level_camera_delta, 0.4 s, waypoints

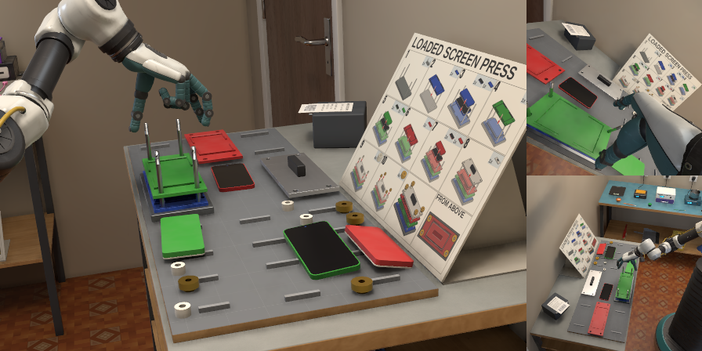R -175 303 1220, -1 100 2, 97 0 23, 96, tips 15 -12 123, 23 103 125, 6 105 125, -10 41 65, -22 39 59. Base. Camera 1327, -2 32 95, 100 7 0

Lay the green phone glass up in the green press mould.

R500500500500500500500t500500500i500501500m500500501r500500500l500500500 B440453499
